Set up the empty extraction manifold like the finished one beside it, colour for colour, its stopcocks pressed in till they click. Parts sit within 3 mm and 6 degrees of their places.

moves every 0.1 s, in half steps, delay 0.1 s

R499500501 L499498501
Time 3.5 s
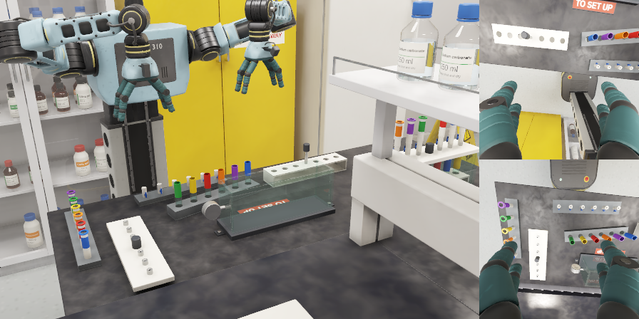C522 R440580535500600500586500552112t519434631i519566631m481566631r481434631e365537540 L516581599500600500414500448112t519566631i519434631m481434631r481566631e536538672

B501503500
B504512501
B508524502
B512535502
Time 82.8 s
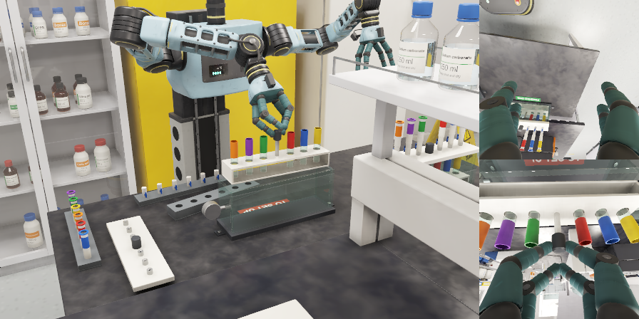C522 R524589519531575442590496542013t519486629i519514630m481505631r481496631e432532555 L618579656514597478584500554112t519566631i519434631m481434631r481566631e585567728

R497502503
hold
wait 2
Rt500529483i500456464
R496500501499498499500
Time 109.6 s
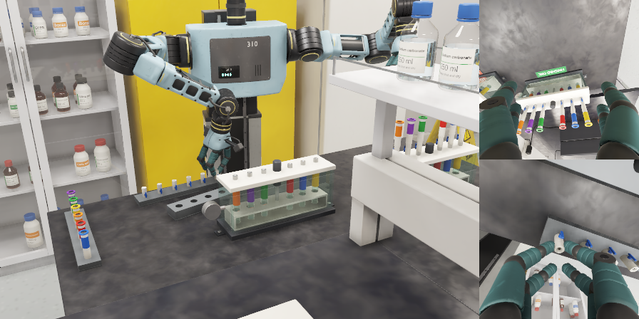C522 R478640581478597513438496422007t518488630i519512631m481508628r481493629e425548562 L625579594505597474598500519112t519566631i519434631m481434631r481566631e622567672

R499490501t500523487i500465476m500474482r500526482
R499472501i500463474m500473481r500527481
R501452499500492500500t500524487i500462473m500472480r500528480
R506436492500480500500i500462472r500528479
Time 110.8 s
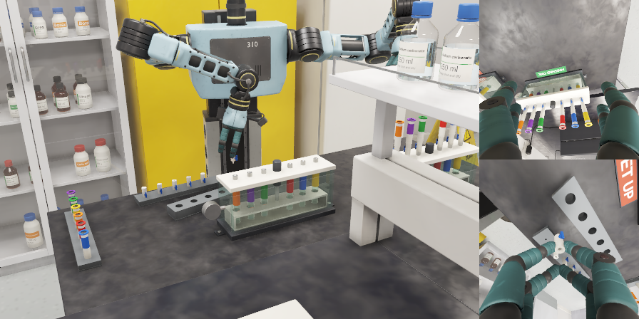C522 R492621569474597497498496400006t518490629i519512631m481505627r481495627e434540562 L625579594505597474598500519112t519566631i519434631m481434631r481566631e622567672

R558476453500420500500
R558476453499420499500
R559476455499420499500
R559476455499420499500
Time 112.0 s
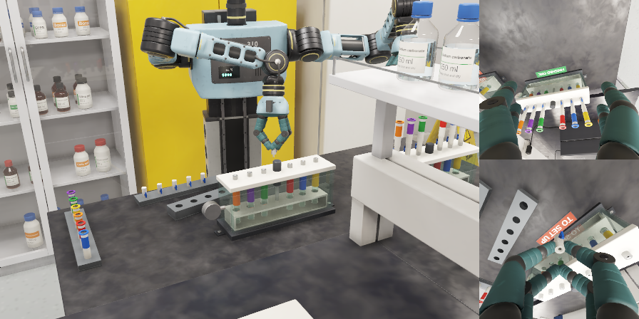C522 R523610547497597475597497477006t518490629i519512631m481505627r481495627e449539562 L625579594505597474598500519112t519566631i519434631m481434631r481566631e622567672

R567474461499420499500e531510502
R568474462499420499500
R570472461499420499500
R571472463499420499500
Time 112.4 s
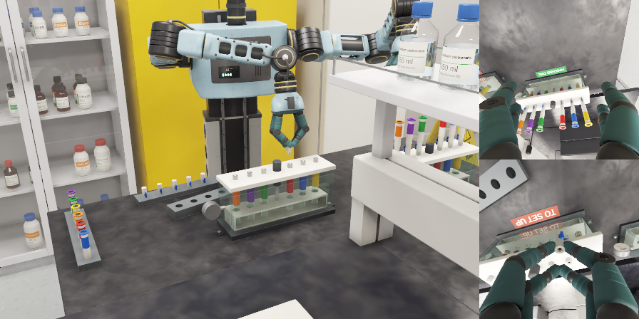C522 R535606540509597477598496522006t518490630i519512631m481505627r481495627e454541563 L625579594505597474598500519112t519566631i519434631m481434631r481566631e622567672

R571472463499422499500
R571476463499426499500
R563482468499438499500
R548494476499454499500
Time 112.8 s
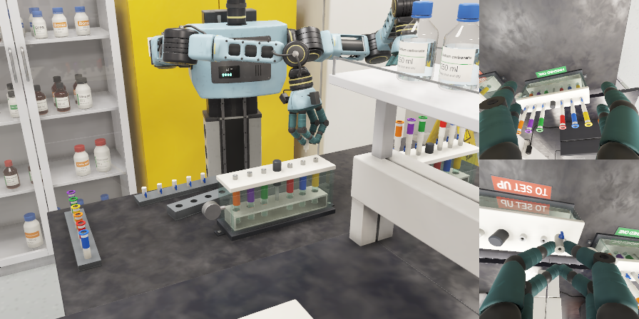C522 R547602534518597483579496561006t518490630i519512631m481505627r481495627e462545564 L625579594505597474598500519112t519566631i519434631m481434631r481566631e622567672

R529504485499470499500
R515504492
hold
hold
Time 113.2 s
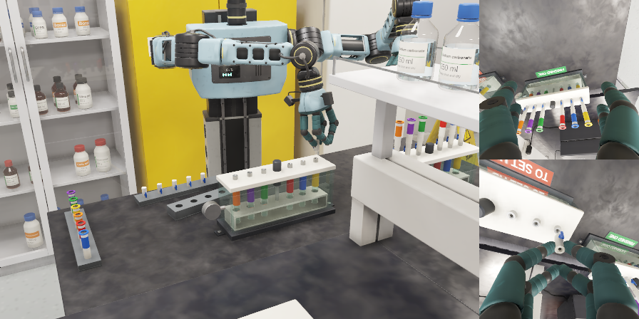C522 R553602531521597486568496573006t518490630i519512631m481505627r481495627e469549566 L625579594505597474598500519112t519566631i519434631m481434631r481566631e622567672

hold
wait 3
R496498504
Ri500462472
hold
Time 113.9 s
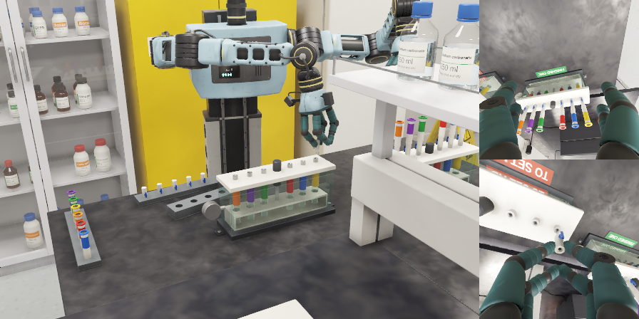C522 R553602531521597486568496573006t518490630i519512631m481505627r481495627e469549566 L625579594505597474598500519112t519566631i519434631m481434631r481566631e622567672

hold
hold
R496506501
R494512500503500500500
R494522500
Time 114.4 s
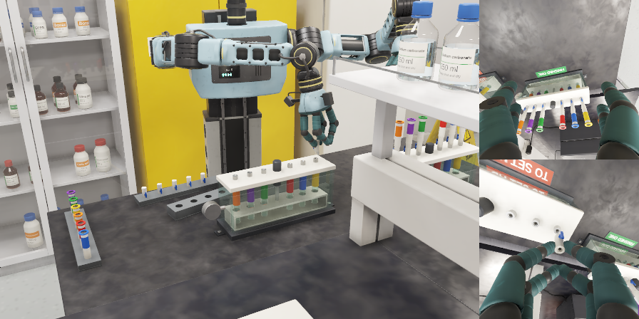C522 R553602531521597486568496573006t518490630i519512631m481505627r481495627e469549566 L625579594505597474598500519112t519566631i519434631m481434631r481566631e622567672

R494528500
R496530501e503510500
R497530503
R497528503
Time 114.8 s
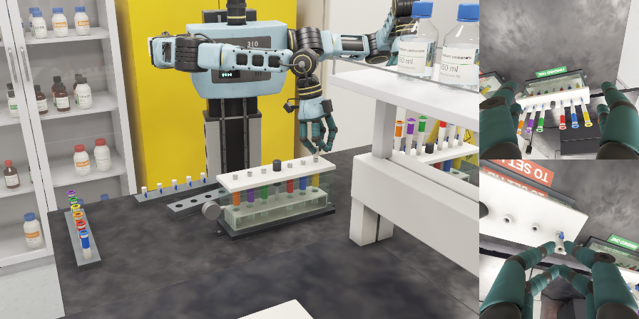C522 R552607531521597487568495573006t518490630i519511631m481505627r481495627e469551565 L625579594505597474598500519112t519566631i519434631m481434631r481566631e622567672

R497528503
R499528501t500524486i500463474m500472480r500528480
Rt501526485i500462472m500471478r500529478
R499512499t501526484i500461471m500470477r500530476
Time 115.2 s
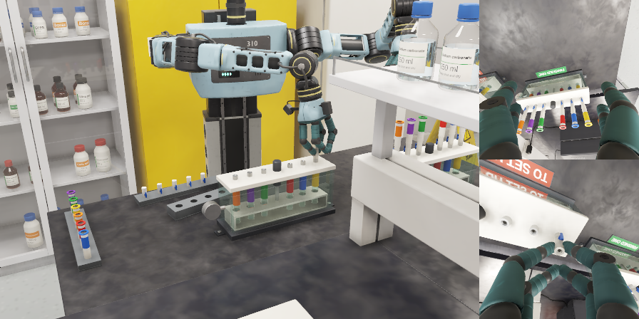C522 R552608531521597487568495573005t518490629i519511630m481505627r481495627e469551565 L625579594505597474598500519112t519566631i519434631m481434631r481566631e622567672

R497500500
R497498500t500527484i500460470m500469476r500531476
hold
Ri500460469
